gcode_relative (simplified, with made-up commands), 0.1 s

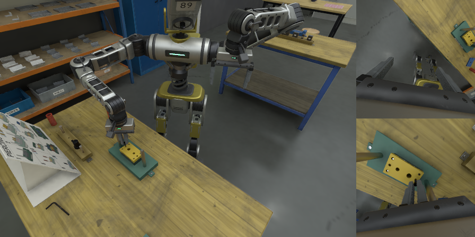R 465 -171 96, 0 0 -100, 26 -97 0, 9. L 354 238 390, 0 0 -100, 0 -100 0, 110. Base. Camera 1007 169 776, -73 -13 -67, -19 98 1

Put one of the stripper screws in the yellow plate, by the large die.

T1 G91 G1 X-0.3 Y-0.2 Z-2.4 A0.0 B0.0 C0.0 S0.0
